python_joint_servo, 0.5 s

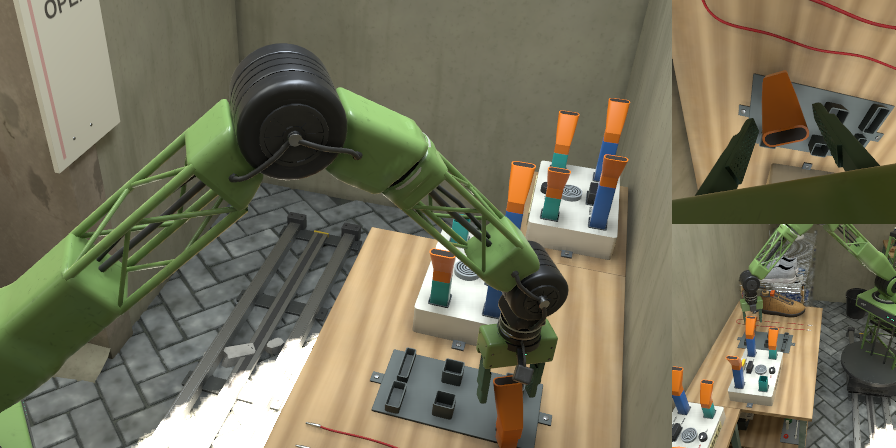R joints 17 45 92 0 43 -88, 891 -247 92, 0 0 -100, -95 32 0, 72. Torso joints 563. Base. Camera 239 -874 1049, 38 72 -58, 89 -46 1
arm.servo_j([0.289, 0.784, 1.609, 0.003, 0.747, -1.541])
arm.gripper.move(0.072)
torso.move(0.563)
base.move(0.000, 0.000, 0.000)

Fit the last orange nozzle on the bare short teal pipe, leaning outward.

arm.gripper.move(0.036)
